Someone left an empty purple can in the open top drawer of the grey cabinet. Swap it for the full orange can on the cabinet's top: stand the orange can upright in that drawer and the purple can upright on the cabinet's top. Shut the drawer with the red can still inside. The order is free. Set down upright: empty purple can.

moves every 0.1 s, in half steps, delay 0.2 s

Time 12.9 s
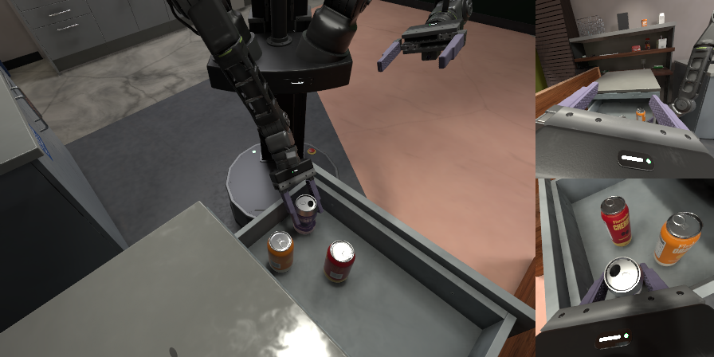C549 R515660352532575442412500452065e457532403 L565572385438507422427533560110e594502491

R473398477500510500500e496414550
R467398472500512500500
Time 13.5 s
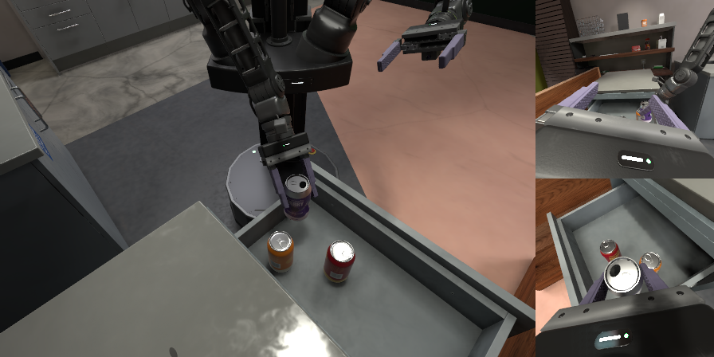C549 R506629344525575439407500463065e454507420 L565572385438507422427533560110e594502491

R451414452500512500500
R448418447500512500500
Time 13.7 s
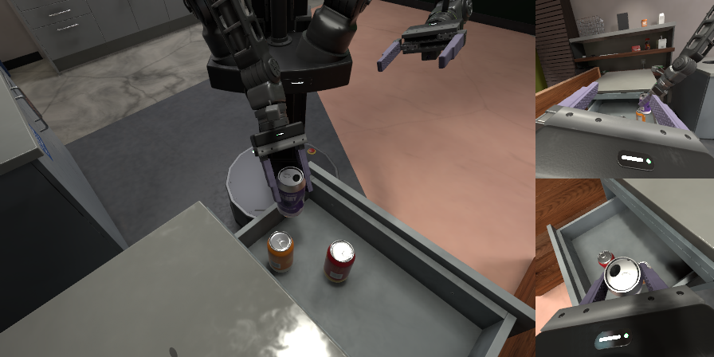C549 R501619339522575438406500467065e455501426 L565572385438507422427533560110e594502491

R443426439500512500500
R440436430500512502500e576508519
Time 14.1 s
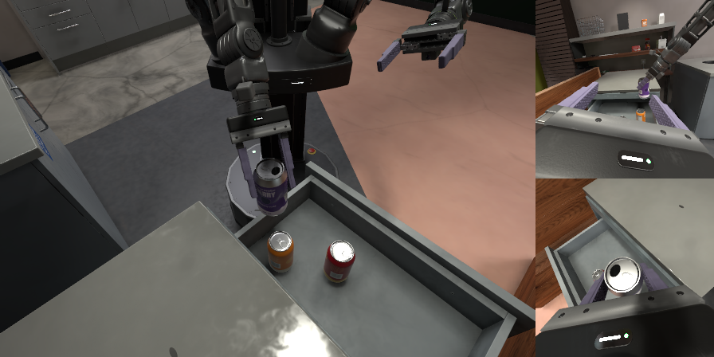C549 R490602327518576437403501475065e470498435 L565572385438507421427533560110e594502491

R430488411498512502500e512544449
R434502413500512500500e503552440
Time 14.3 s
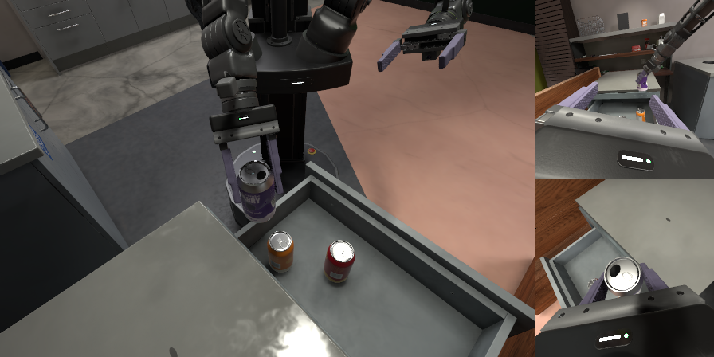C549 R483598318514576436402501479065e473502431 L565572385438507421427533560110e594502491

R439510420498512500500
R448514431498510500500
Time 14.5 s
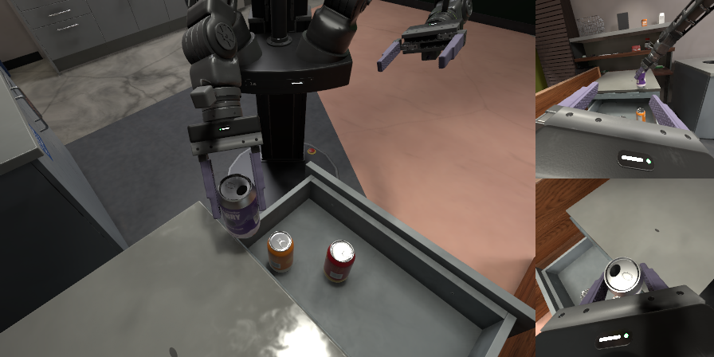C549 R476597308511576436401500484065e474508424 L565572385439507421427533560110e594502491

R460514449498508500500
R472512466
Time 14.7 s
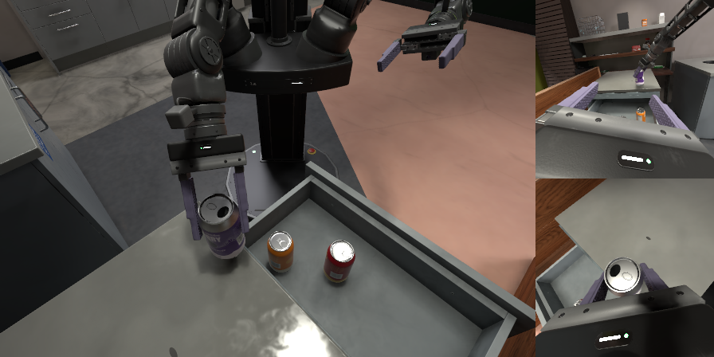C549 R470598299508576435401500488065e474514419 L565572385439507421427533560110e594502491

R486506484498502500500
hold
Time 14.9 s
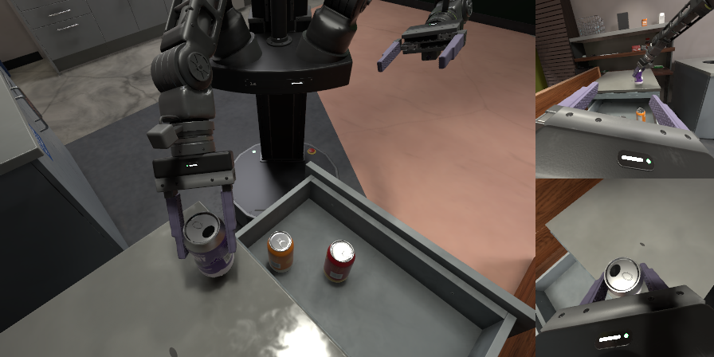C549 R466600294506576435400500490065e473518415 L565572385438507421427533560110e594502491

hold
R498508502500502500500
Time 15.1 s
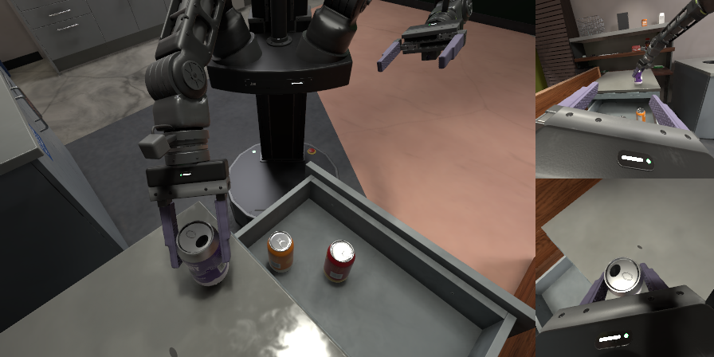C549 R465601292506576435400500490065e473518415 L565572385438507421427533560110e594502491

R496516502
R496514502
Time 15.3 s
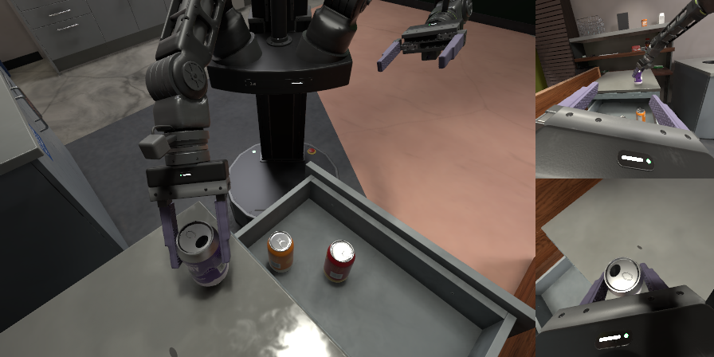C549 R465601293506576435400500491065e473518415 L565572385438507422427533560110e594502491

R498508504500500498517
hold
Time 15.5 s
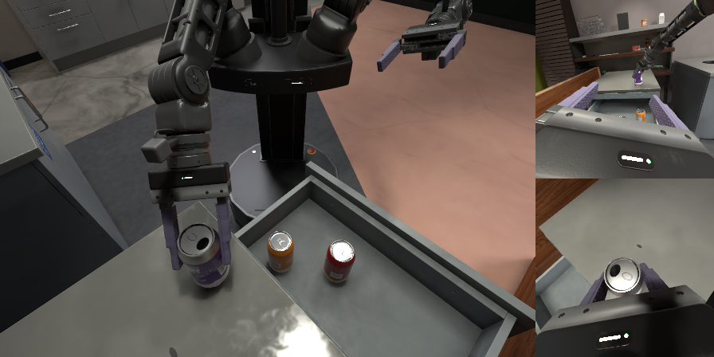C549 R465603292505576435400500492065e473519414 L565572385438507421427533560110e594502491

R500502502500500500500
R498500502
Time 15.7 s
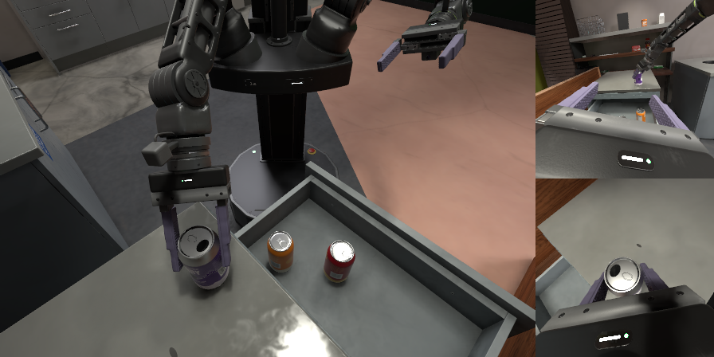C549 R465604293506576435400500492065e472519414 L565572385438507422427533560110e594502491

R498498502
hold
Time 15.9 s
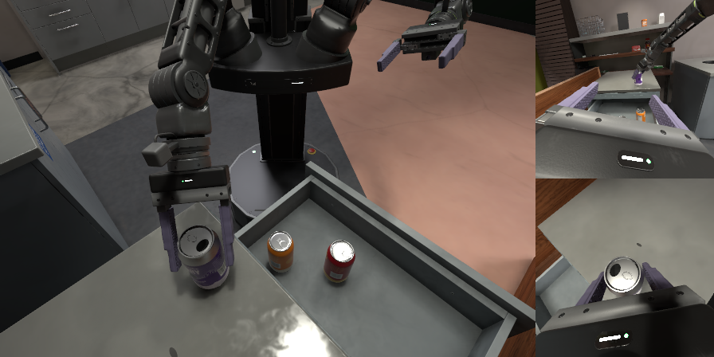C549 R465604292506576435400500492082e472519414 L565572385438507422427533560110e594502491

hold
hold
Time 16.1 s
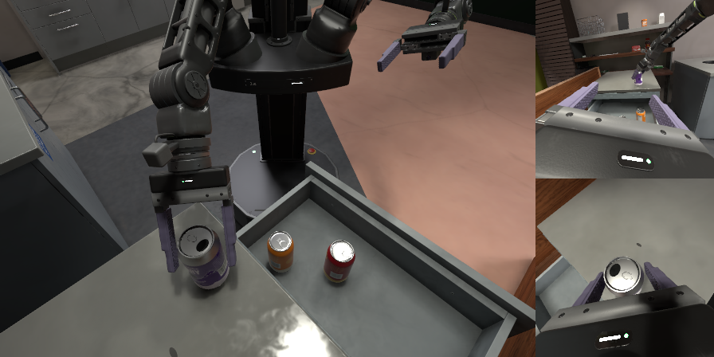C549 R465604293506576435400500492082e472519414 L565572385438507422427533560110e594502491

R496484516500500500514
R496466530
R495446544
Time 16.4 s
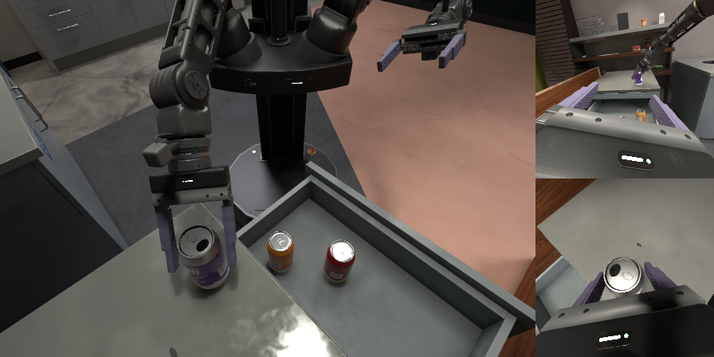C549 R465604293506576435400500492082e472518415 L565572385438507422427533560110e594502491

R491434553
R487424557500500500500
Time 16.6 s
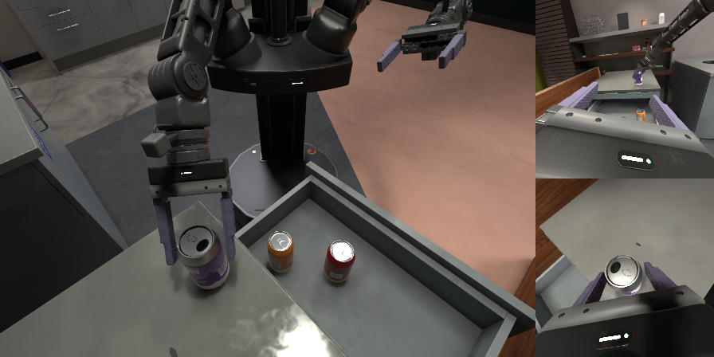C549 R465599297506576435400500491087e472512419 L565572385438507422427533560110e594502491

R481420554
R475420543
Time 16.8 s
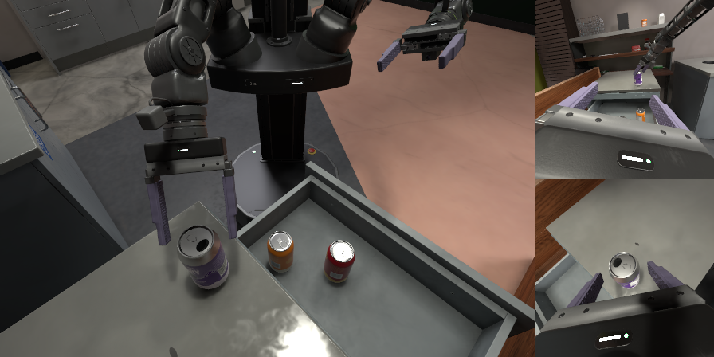C549 R464591303506575434400500491096e472505426 L565572385438507422427533560110e594502491

R470426533
R473436525
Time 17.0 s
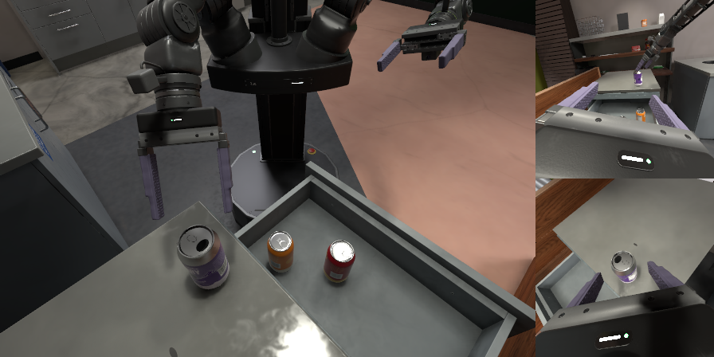C549 R462583308506575434400500491096e471500432 L565572385438507422427533560110e594502491

R477448519
R484464514
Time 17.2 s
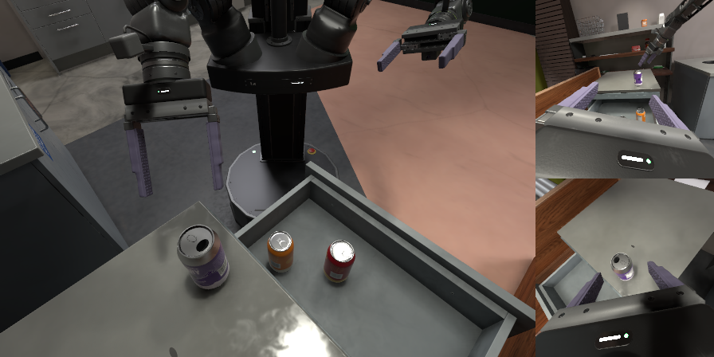C549 R459575311506575434400500491096e470497436 L565572385438507422427533560110e594502491

R489478509
R493488505
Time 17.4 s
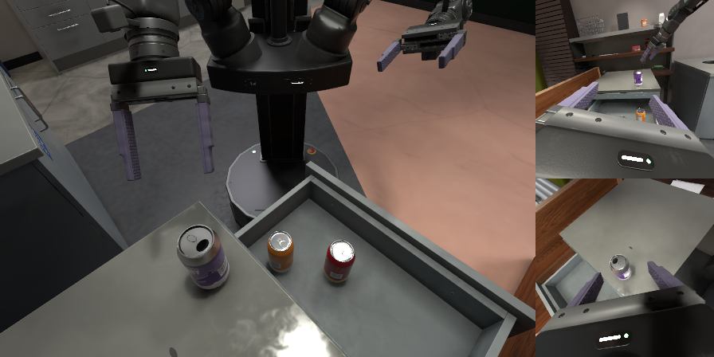C549 R457570313506575434400500491096e469496438 L565572385438507422427533560110e594502491

hold
hold
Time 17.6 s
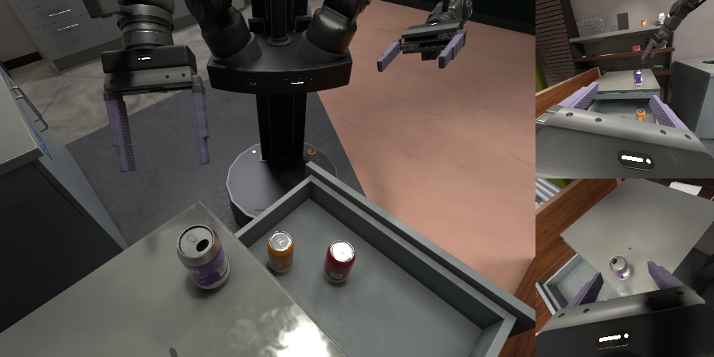C549 R456568314506576435400500491096e469496439 L565572385438507422427533560110e594502491

hold
L498500502
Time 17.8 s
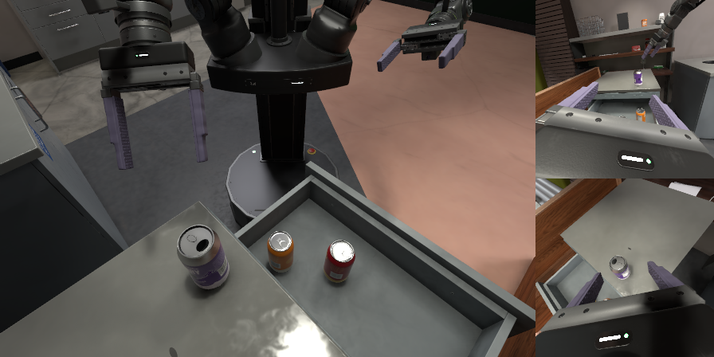C549 R456568314506576435400500491096e469496439 L565572385438507422427533560110e594502491

L498506502504500498500
L502516502511502493500e491492495
L503532504519502490500e485486492
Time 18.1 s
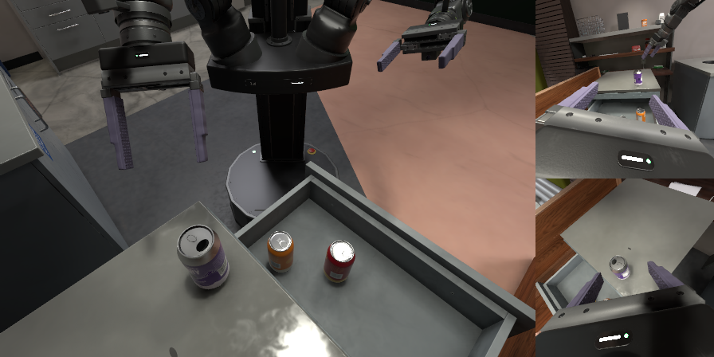C549 R456568314506576435400500491096e469496438 L565573385438507422427533560110e594502491

L507546505526500487500e480480481
L513560506532500482500e475476473
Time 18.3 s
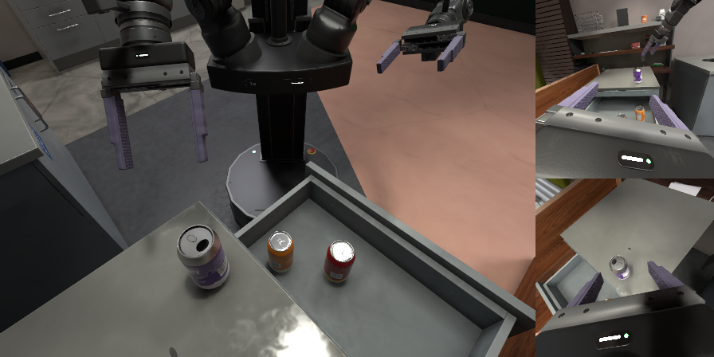C549 R456568314506576435400500491096e469496438 L565575385438513423429532563110e592500490

L523574509541498479500e470474466
L533584514547496478500e469472456
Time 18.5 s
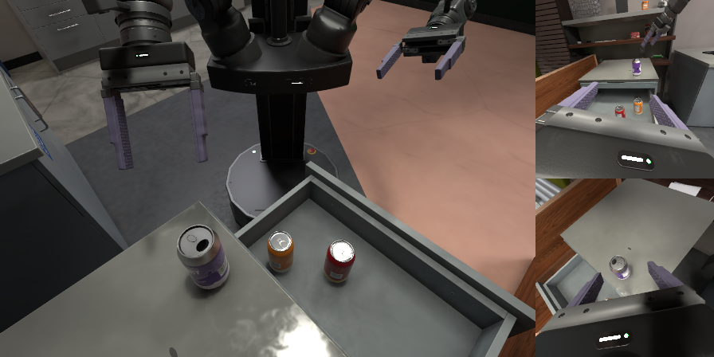C549 R456568314506576435400500491096e469496439 L566581386439525425431529566110e590498487

L542592519552492474500e470474448
L554598523554488470500e471478440
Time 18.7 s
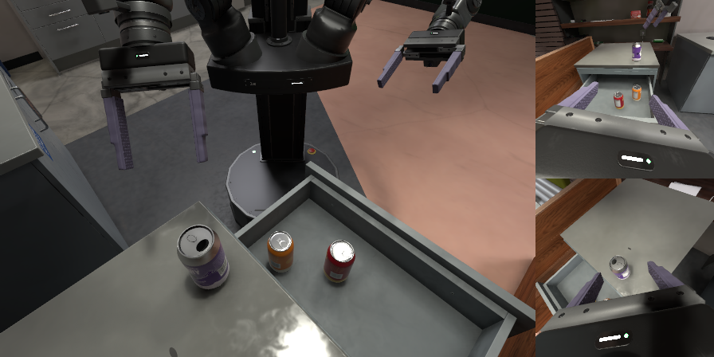C549 R456568314506576435400500491096e469496439 L569590387443542430432523570110e586495482

L563600526552484468500e476484431
L569600527550482468500
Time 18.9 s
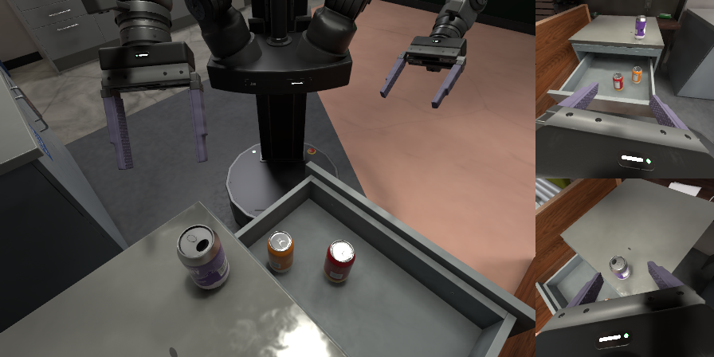C549 R456568314506576435400500491096e469496439 L574601389450561439432516571110e583492475

L571598527548480468500
L570592521542478469500e502512420
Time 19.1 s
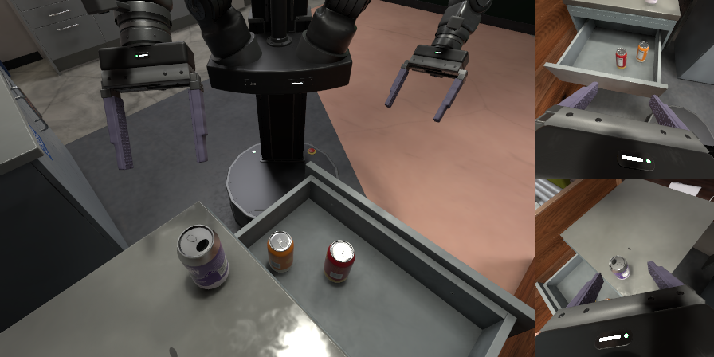C549 R456568314506576435400500491096e469496439 L582612391462577449429510569110e581491466

L563588512534478470500e513524423
L552588504525478475500e523534424
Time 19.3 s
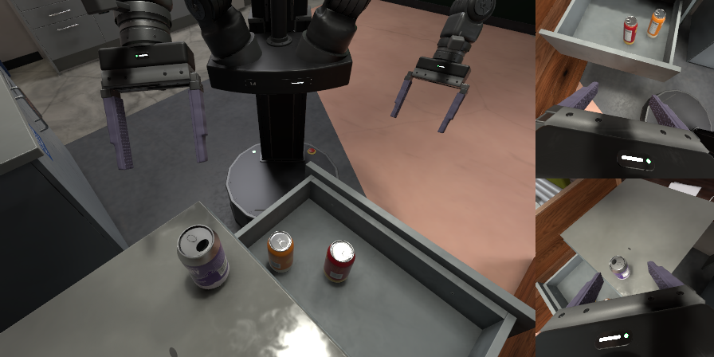C549 R456568314506576435400500491096e469496439 L590623394475589462425507565110e581492457

L538584488515478480500e531542429
L521582476506478485500e538550436
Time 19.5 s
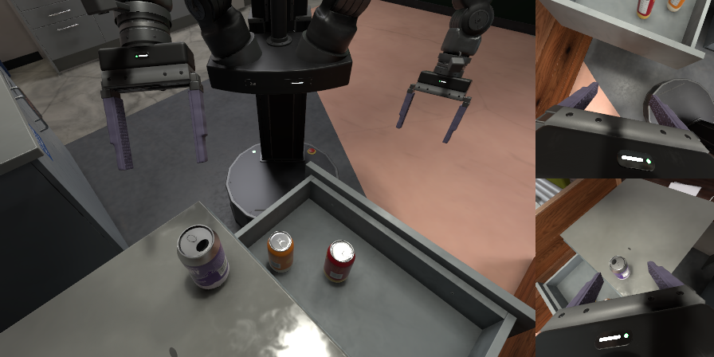C549 R456568314506576435400500491096e469496439 L597633395487595471420507560110e583496448

L504576466497478490500e543556447
L489568454490476497500e547560459
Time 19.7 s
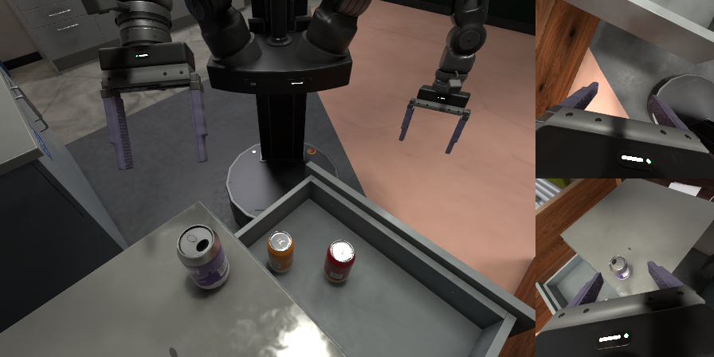C549 R456568314506576435400500491096e469496439 L600642393495597475416509553110e588502441

L478558447483474504500e550562472
L469546440479474508500
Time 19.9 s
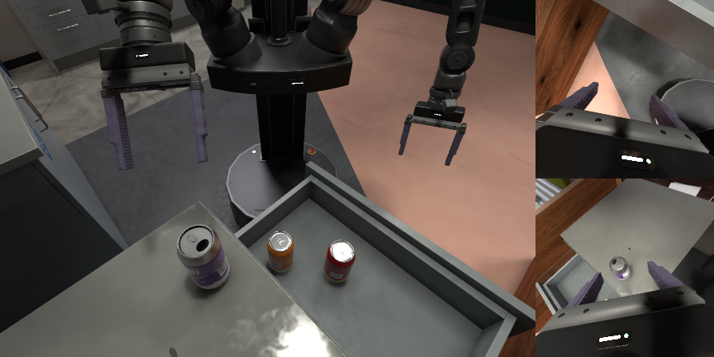C549 R456568314506576435400500491096e469496439 L600651388500596473412512545110e593508436

L464532435474474511500
L468520436474474515500e548558504
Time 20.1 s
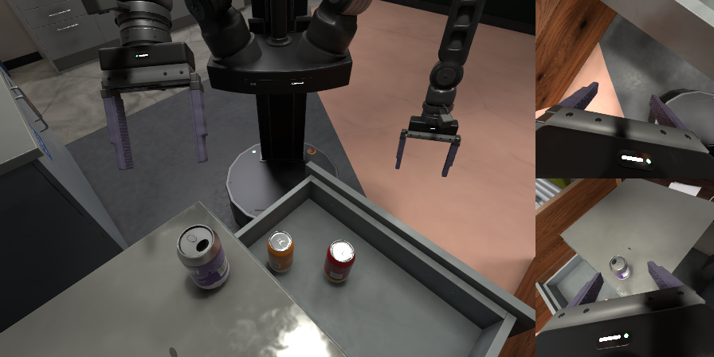C549 R456568314506576435400500491096e469496439 L598658382500595467407513536110e598515433

L473508440474476515500e541552507
L476500447476480515500e535544510
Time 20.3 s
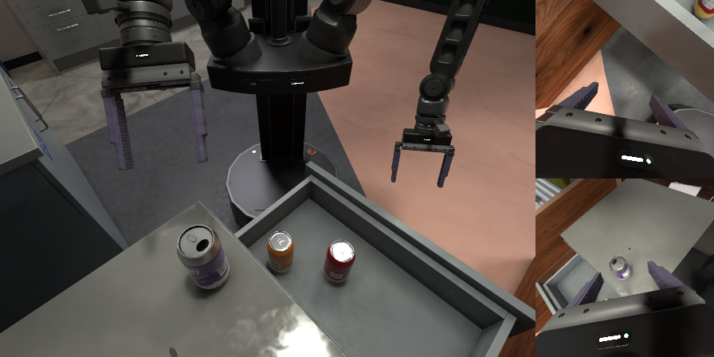C549 R456568314506576435400500491096e469496439 L594661375500591459404511525110e603522433

L481494455480482514500e529538512
L486492464485486510500e523530511
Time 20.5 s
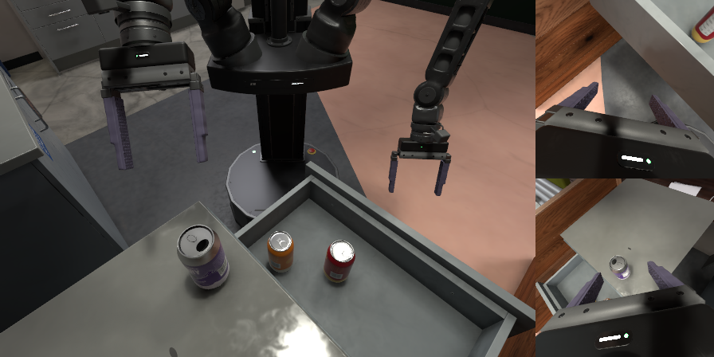C549 R456568314506576435400500491096e469496439 L591662368498587451401507515110e607526434

L493492477487490506500e515522508
L495496489491494505500
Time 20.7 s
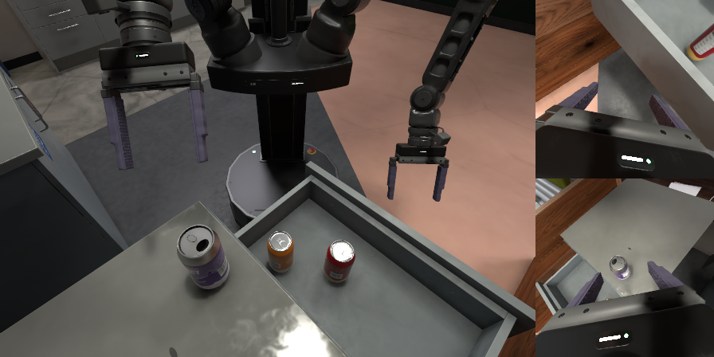C549 R456568314506576435400500491096e469496439 L589662363497584445400502508110e609530435

L496498498
hold
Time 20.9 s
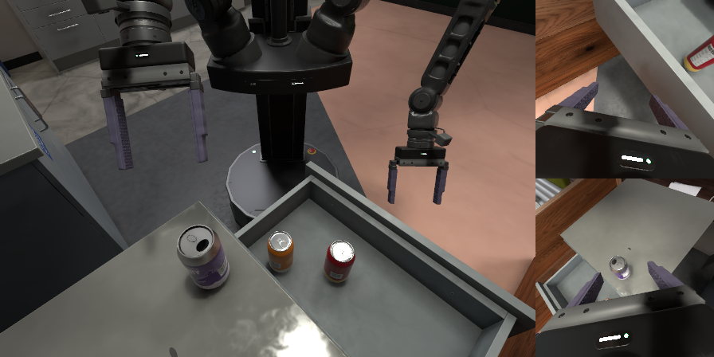C549 R456568314506576435400500491096e469496439 L589661361497581442400500505110e610531436

hold
hold
